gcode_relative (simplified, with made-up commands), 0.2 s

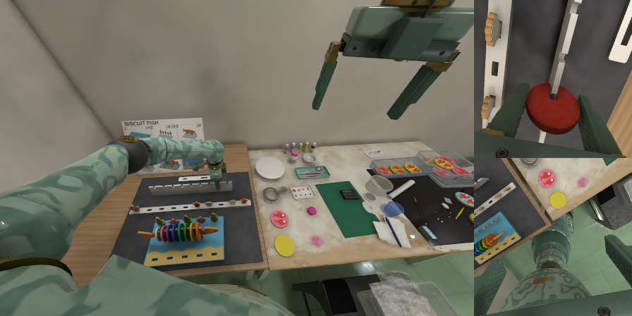R 398 -105 594, 0 0 -100, 0 -100 0, 110. L 521 230 95, 1 0 -100, 94 34 1, 52. Base. Camera 105 21 722, 67 18 -71, 26 -96 0

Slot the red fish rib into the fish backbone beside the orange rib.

T2 G91 G1 X-7.5 Y-1.2 Z32.0 A0.3 B0.0 C0.0 S50.3
